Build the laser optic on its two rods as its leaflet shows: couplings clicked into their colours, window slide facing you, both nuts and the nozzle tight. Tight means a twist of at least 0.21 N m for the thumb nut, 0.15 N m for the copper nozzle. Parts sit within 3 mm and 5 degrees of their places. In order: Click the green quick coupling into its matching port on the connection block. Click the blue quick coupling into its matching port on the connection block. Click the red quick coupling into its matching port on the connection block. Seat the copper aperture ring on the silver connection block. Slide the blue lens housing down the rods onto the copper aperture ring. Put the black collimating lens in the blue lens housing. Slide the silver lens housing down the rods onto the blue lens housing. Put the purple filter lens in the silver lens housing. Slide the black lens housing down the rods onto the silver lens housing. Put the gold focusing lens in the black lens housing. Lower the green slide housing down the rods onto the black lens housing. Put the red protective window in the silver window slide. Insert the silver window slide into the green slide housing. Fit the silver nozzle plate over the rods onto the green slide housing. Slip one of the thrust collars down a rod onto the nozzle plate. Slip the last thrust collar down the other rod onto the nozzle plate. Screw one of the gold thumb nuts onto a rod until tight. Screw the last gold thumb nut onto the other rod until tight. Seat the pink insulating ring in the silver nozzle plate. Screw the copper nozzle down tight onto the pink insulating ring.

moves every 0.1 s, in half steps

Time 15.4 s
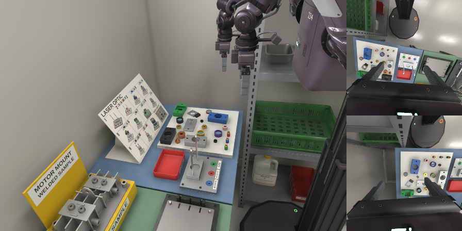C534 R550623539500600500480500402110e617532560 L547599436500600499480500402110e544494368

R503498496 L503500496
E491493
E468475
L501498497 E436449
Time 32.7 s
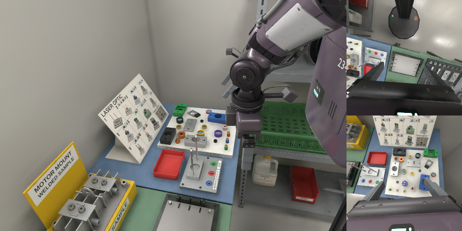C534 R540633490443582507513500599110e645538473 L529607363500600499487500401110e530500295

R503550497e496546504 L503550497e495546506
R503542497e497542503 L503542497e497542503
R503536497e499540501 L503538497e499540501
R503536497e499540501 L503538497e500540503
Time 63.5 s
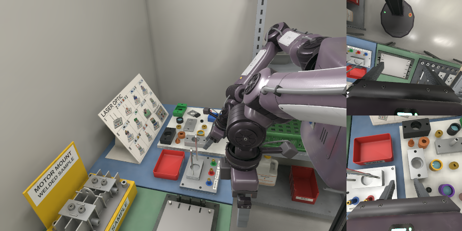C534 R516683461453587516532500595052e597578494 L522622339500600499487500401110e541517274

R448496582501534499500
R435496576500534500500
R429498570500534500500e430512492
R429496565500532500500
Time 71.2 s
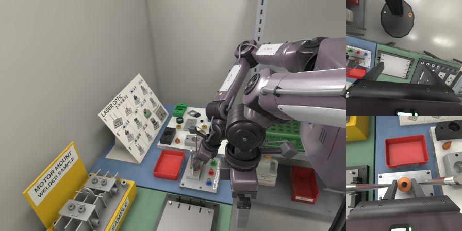C534 R500685433452587515530500595039e565589485 L522622339501600499487500401110e541518274

R503512500
R501512499
R504510498
hold
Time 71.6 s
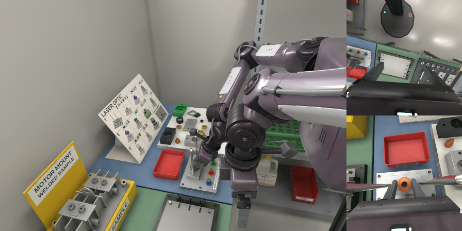C534 R500688433452586515530500595039e565590485 L522622339501600499487500401110e541518274

R503500500
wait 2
R501500499500500500510
R501500499500500500506
hold
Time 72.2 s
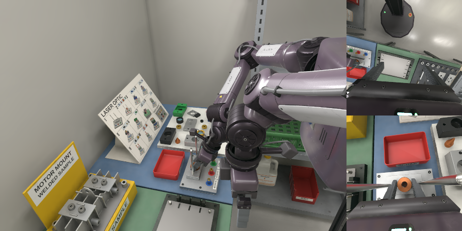C534 R500688433452587515530500595043e565590485 L522622339500600499487500401110e541518274

hold
hold
hold
hold
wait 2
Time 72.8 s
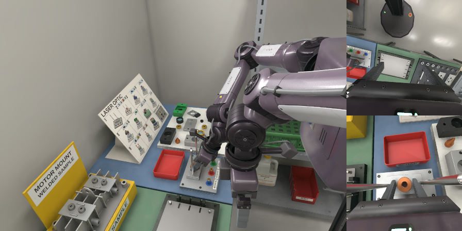C534 R500688433452587515530500595045e565590485 L522622339501600499487500401110e541518274

R520492494
R538486489
R552482485500498500500
R560480488500496500540
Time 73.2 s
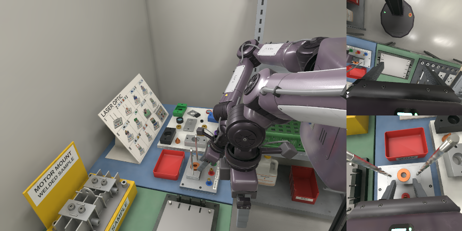C534 R508685431452587515529500596045e568590486 L522622339501600499487500401110e541518274

R555482508500490500540
R543488530500482500540
R530494550500474500540
R523496563500470500540
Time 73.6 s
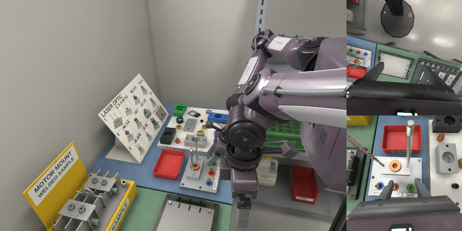C534 R517683438451587507515500599065e583583492 L522622339501600500487500401110e541518274

R519496573500466500540
R520498576500464500538
R521498577500462500500
R522498576499462501500
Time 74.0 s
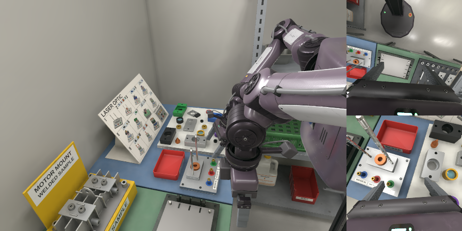C534 R521683455451587494487500599110e603575493 L522622339501600499487500401110e541518274

R522498576499464501500
R521498577500464500500
R522498576500462500500
R522498576501464501500e518498498
